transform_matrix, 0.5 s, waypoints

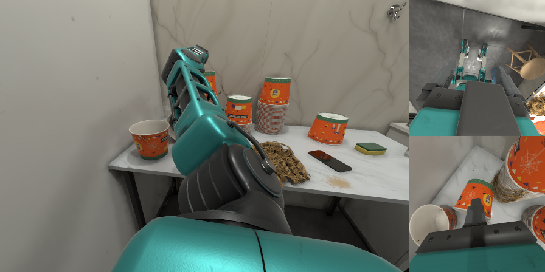R 281 -855 247, 42 -40 -81, -69 -72 0, 0. L 347 0 229, 0 0 -100, 0 -100 0, 94. Camera 56 -91 401, 15 -88 -44, -99 -17 0
right matrix: 0.587 -0.691 0.423 0.281 -0.561 -0.723 -0.403 -0.855 0.584 0.000 -0.812 0.247; gripper: 0.000
left matrix: 1.000 0.000 0.000 0.347 0.000 -1.000 -0.001 0.000 0.000 0.001 -1.000 0.229; gripper: 0.094

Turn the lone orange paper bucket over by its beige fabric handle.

right matrix: 0.366 -0.758 0.541 0.365 -0.427 -0.653 -0.626 -0.889 0.827 -0.002 -0.562 0.287
